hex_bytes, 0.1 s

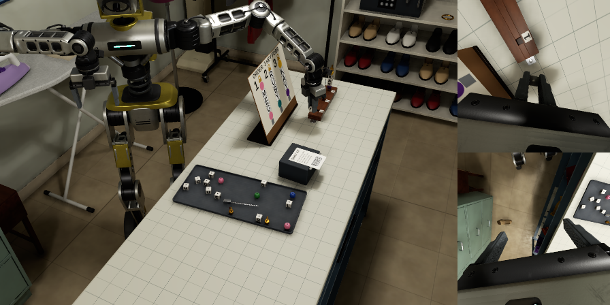R -451 781 1199, 0 100 0, 100 0 6, 110. L 305 1032 1500, 7 100 3, 41 0 -91, 17. Base. Camera 1113, -2 64 77, 100 4 0

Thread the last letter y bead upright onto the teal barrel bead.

8008008008008008000008B67937D681F85D721E5A800800800
